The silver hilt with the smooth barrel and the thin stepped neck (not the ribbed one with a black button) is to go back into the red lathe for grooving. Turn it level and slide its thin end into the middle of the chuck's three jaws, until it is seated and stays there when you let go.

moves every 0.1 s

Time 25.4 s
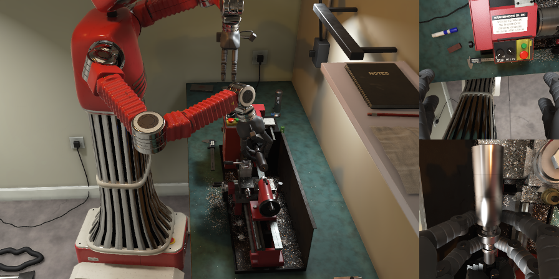C535 R545738571530595495405529487023t518480646i518520646m482512646r482487645e458689530 L521688634500600500493500400126t518574647i518426647m482426647r482574647e500641713

R494502504502498501500
R495502505
R497499505
R499496505
R500495503
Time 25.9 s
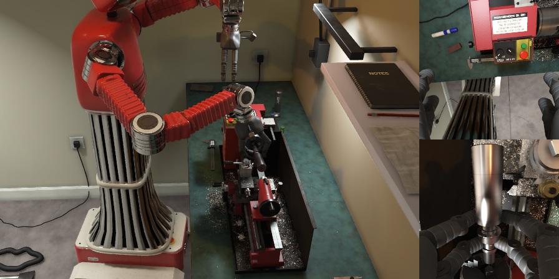C535 R544739573529596497405529487023t518480646i518520646m482512646r482487645e458690530 L521688634500600500493500400126t518574647i518426647m482426647r482574647e500641713

R501494503
R501493503
R502493503
R501494503
R500494503501501500500
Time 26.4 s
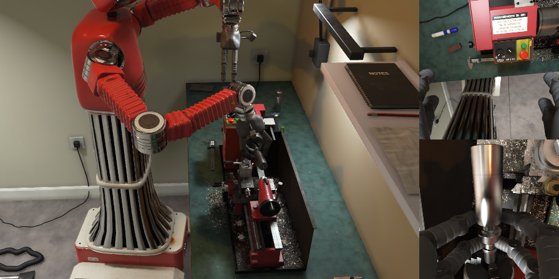C535 R544738573529596497405528486023t518480646i518520646m482512646r482488645e459689531 L521688634500600500493500400126t518574647i518426647m482426647r482574647e500641713

R499496503502501499500
R499498503504502499500
R498499504505503499500
R497500505506503500500
R497500505505503500500
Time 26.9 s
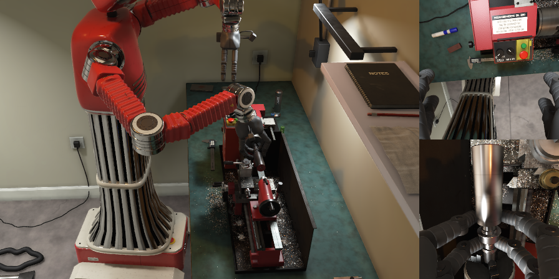C535 R544739575529596503405529492023t518481646i518520646m482512646r482487645e457690530 L521688634500600500493500400126t518574647i518426647m482426647r482574647e500641713

hold
hold
hold
R498498503
R498498506
R498498509
